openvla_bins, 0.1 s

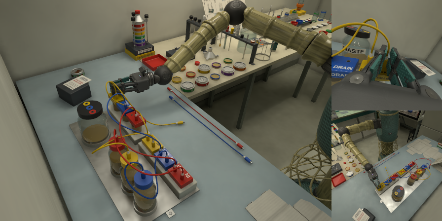R -221 -98 1073, -90 27 -33, -43 -58 69, 11. Camera 737, 1 -78 -63

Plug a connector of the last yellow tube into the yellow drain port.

128 129 129 128 128 128 49
